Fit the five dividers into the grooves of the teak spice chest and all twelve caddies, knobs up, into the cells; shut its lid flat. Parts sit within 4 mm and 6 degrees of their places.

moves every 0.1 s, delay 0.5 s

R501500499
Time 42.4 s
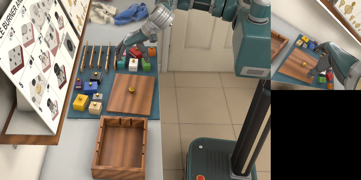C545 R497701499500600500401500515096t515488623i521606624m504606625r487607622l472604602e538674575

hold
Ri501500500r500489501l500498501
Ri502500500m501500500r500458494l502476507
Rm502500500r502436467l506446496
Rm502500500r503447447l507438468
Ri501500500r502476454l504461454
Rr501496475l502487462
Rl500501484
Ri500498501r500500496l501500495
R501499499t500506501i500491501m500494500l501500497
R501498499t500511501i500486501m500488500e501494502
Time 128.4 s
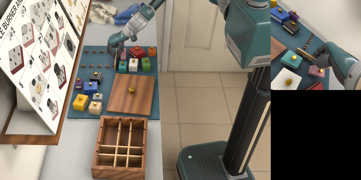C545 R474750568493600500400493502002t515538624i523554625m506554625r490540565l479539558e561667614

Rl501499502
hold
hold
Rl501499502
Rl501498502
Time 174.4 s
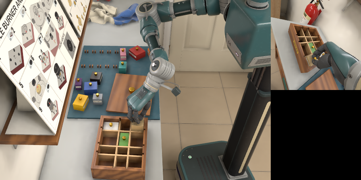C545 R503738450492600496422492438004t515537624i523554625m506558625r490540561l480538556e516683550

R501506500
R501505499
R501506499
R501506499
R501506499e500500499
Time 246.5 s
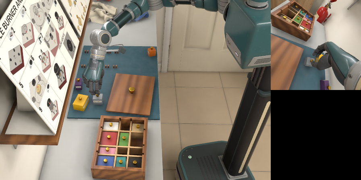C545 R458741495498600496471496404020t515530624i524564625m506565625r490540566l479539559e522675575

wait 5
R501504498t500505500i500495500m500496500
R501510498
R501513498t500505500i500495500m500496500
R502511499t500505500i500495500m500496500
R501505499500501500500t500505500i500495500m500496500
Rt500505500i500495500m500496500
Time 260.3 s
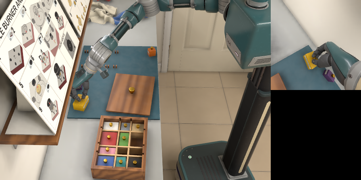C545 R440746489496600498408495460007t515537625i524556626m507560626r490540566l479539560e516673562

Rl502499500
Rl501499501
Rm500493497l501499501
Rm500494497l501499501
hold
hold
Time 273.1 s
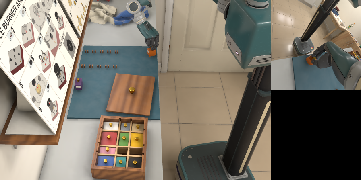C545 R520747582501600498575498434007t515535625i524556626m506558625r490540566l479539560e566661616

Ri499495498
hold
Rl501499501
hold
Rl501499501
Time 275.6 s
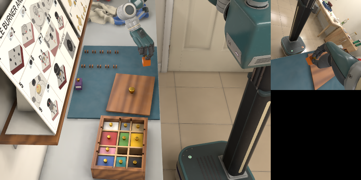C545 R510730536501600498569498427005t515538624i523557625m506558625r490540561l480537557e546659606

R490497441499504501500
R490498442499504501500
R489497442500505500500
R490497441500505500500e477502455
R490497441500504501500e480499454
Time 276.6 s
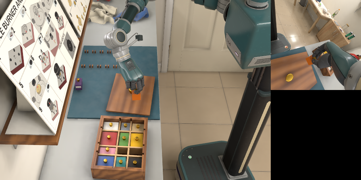C545 R499728481502600497558497419005t515538624i523557625m506558625r490540561l480537557e518660572

R490497441e499506442
R490499443500503501500e503509440
R491500448500503500500e507509443
R492501454
R495506467499502501500
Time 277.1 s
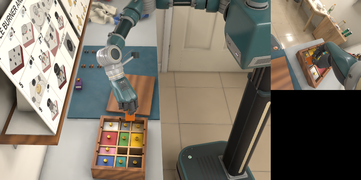C545 R493726448501600497552497415005t515538624i523557625m506558625r490540561l480537557e510661541

R497510479e509516473
R498507491e506513487
hold
R501499501
hold
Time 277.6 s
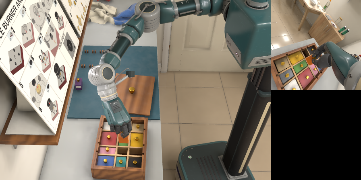C545 R488726425502600497549496413005t515538624i523557625m506558625r490540561l480537557e513664518

hold
hold
hold
hold
hold
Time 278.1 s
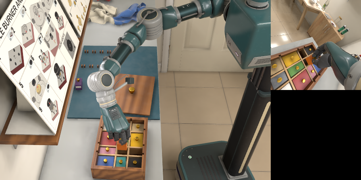C545 R487729422501600496548496413005t515538624i523557625m506558625r490540561l480537557e515668511

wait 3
R501501501
R501503501500499501500
R501505501499498501500e502509498
R501504500e502510497
R501504500e502509497
R501504499
R502505499
R502505500
R502506500
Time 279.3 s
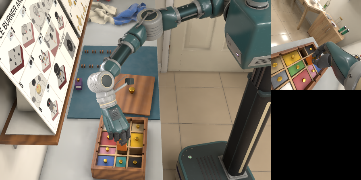C545 R487731422500600495550496413005t515538624i523557625m506558625r490540561l480537557e515670512

R501506501
R501506500
R501505500
R502505500
R502505500
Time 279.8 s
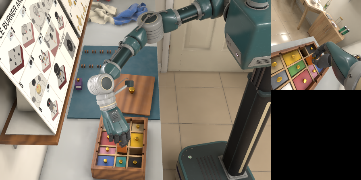C545 R487733422500600495550496413005t515538624i523557625m506558625r490540561l480537557e516673511

R502506500
R502506500
R501506500
R501505501
R501506501
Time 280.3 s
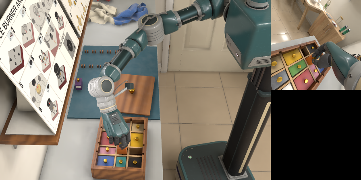C545 R487736422500600495550496413005t515538624i523557625m506558625r490540561l480537557e516674510

R502506500
R502506500
R502505500
R501505500
R501505500
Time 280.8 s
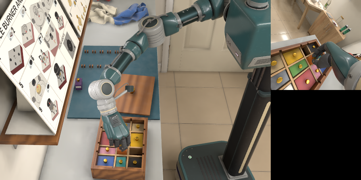C545 R487740422500600495550496413005t515538624i523557625m506558625r490540561l480537557e517676510

R501506500
R502506500
R502506500
R501504501
hold
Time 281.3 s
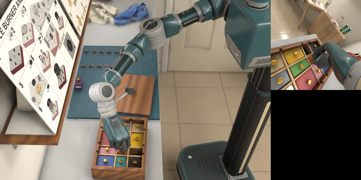C545 R487743422500600495550496413005t515538624i523557625m506558625r490540561l480537557e518678508

hold
R502499500
hold
hold
hold
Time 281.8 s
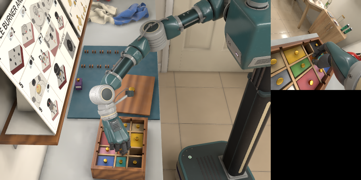C545 R487745422500600495550496413005t515538624i523557625m506558625r490540561l480537557e519680508

Rt500505499i500498499m500498499l500500501
R501498500t501500500i500499500m500499500l500500501
R501496500t500499500i500501500m500501500l501500500
R502492500t500498500i500502500m500502500l501500500
R502484501t500498500i500503500m500503500
R499476504500501501500t500498500i500503500m500503500
R492477518500505500500t500495500i500505500m500505500r500500502l500501501e489485525
R483484533499510499500l499501502e487488540
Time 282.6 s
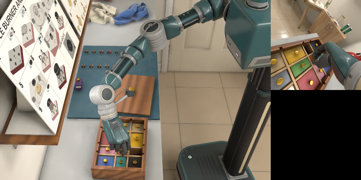C545 R487745422500600495550496413007t516536625i524558625m506558625r490540561l479537557e519679508

R476493546498514499500e488494551
R474497550498515499500t499498500r500500502e492499552
R474500552498517499500r500500502l500501501e495500552
R475501550498518499500r500500502e499500550
R475501549498519499500r500500502e502500547
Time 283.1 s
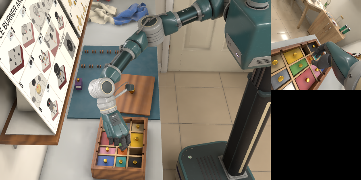C545 R485736426499600495546496411015t516532625i524563625m506563625r490540562l479538557e514674518

R476501547498519499500e505500544
R476501546497519499500e505499539
R477501545497519500500
R476501545498520500500
R477501545498520500500
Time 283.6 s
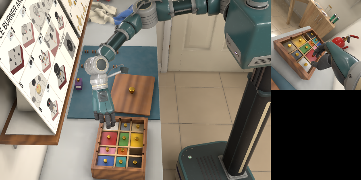C545 R471735451499600491519492402020t515530625i524564625m506565625r490540565l478539559e512673545

R477501545498519500500
R477500546498519500500e511498528
R476500547498519501500e510496525
R475500548498519501500e509496522
R474501549498518501500e509499519
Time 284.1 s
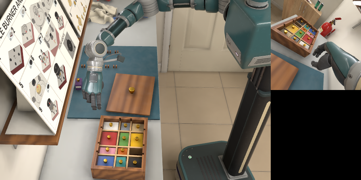C545 R458736474497599487485487402020t515530625i524564625m506565625r490540566l478539560e516672564

R474501549498518501500
R476502546498516502500
R479504541499513502500
R485508531499509501500
R490510519500506501500
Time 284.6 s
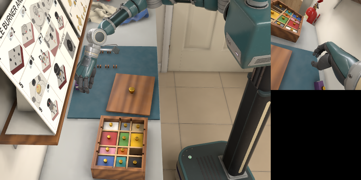C545 R446737498492598485454483413020t515530625i524564625m506565625r490540566l478539560e522670577

R496508509
hold
R502499499500500500500
hold
hold
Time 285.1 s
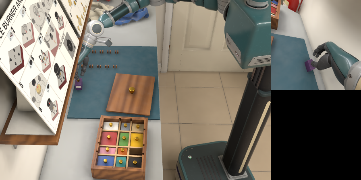C545 R435739519487598484436479426020t515530625i524564625m506565625r490540566l478539560e525673582

hold
hold
R502499498
hold
R502498498
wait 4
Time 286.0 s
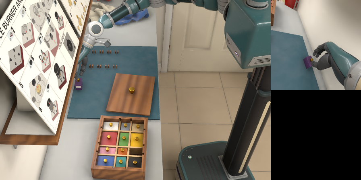C545 R434741520486598485435479427020t515530625i524564625m506565625r490540566l478539560e525674582

R501499499
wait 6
R502505499500501500500t500506500i500496500m500495500
R502510499500502499500
R502513499t500506500i500496500m500495500
R501511499t500506500i500495500m500495500e498507494
R502507499t500505500m500495500e499505496
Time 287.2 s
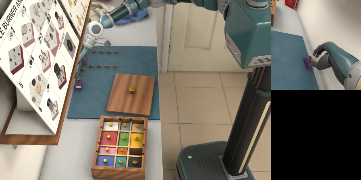C545 R434741520486598485435479427020t515530625i524564625m506565625r490540566l478539560e525674581

Rt500501500i500495500m500499500e500502498
R502500500t500500499i500495500m500500499
Rt500502499i500498500m500497499
Rt501510497i499498499m500494498r500501500
Rt501514496i499497498m500492497r500500497l501500497
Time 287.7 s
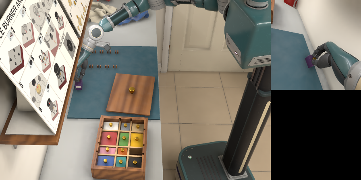C545 R433746520487598485434480428007t515536625i524558625m506559626r490540566l478539560e524676580

Rt501514496
Ri499496498r500500497
Rt501512497r500500497l501501497
Rm499494497l502499500
hold
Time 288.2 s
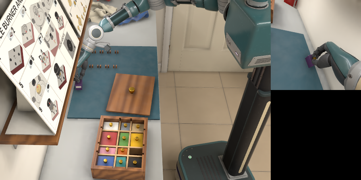C545 R434746520487598485434480428005t515538624i524556625m507559626r490540565l479539559e525676580

Rl501499501
Rl501499501
Rt500510496
hold
hold
hold
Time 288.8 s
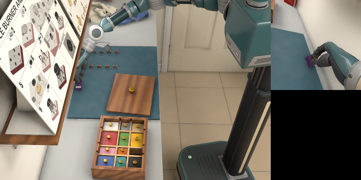C545 R434746520487598485434480428004t515539625i524557625m506560626r490540561l480538556e525676580

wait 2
R503491496500498500500
R506482491500497500500
R514477480500493501500
R523480468500489500500e499489501
R529483458500485500500e496491496
R531484454501483500500
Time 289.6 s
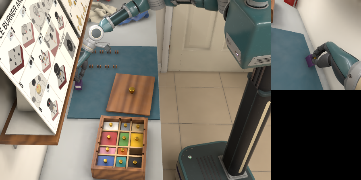C545 R434745520487598485434480427004t515539624i524556625m506560626r490540561l480537557e525676580

R533485453501482499500
R532485454501481500500
R531486456501480502500e492498486
R531487456501479505500
R530488458501480504500
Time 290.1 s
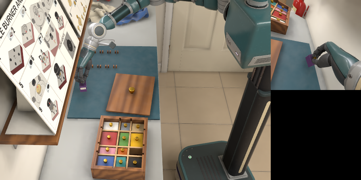C545 R444736504489598483450480416004t515539624i524556625m506560626r490540561l480537557e523670580

R529489458501480502500
R528493458501480500500
R528495458501480500500e489503470
R529497458502480500500e490501468
R528496458502480500500e490501464
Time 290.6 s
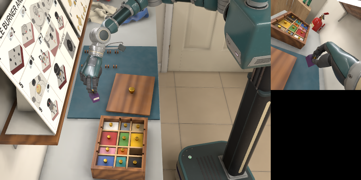C545 R459730482491598482482481404004t515539624i524556625m506560626r490540561l480537557e520669573

R529498457501480497500e492506460
R529498456501480495500
R530498455501480496500
R532498453501481499500
R533497452501482501500e499501448
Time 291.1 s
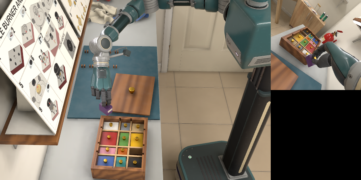C545 R472727463496598483513483402004t515539624i524556625m506560626r490540561l480537557e515670562

R533498452501482501500e503499446
R530499456500485501500e505500450
R526502462500488500500
R519506473500491500500
R513508482500494500500
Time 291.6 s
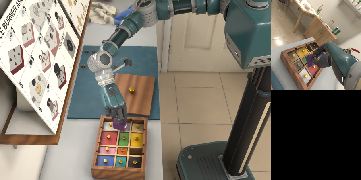C545 R488727439506599486547484413004t515539624i524556625m506560626r490540561l480537557e512673535

R507507492
hold
R501500501500500501500
hold
hold
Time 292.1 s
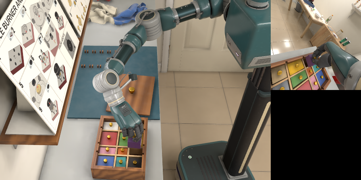C545 R499729422509599488564485425004t515539624i524556625m506560626r490540561l480537557e515674515

hold
hold
R501500500
hold
R501500501
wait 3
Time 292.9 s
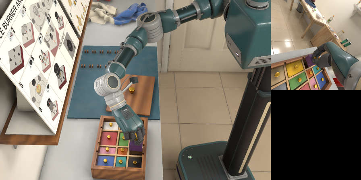C545 R500729421508599488564486425004t515539624i524556625m506560626r490540561l480537557e515674514

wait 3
R501501500499499499500
R500503501497496498500
R500504501497496497500
R500503500
R501503499
R501504500
R502506501
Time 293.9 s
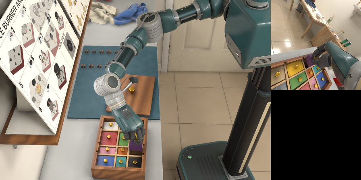C545 R500730421509599487565484426004t515539624i524556625m506560626r490540561l480537557e516676514

R501506501
R501506500
R501505499
R502505500
R502506500
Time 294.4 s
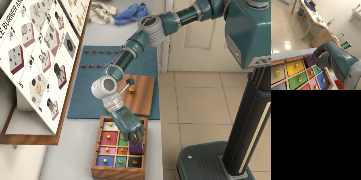C545 R499732421512598485567481428004t515539624i524556625m506560626r490540561l480537557e516677513

R501506500
R501506500
R502505500
R502506500
R502506500
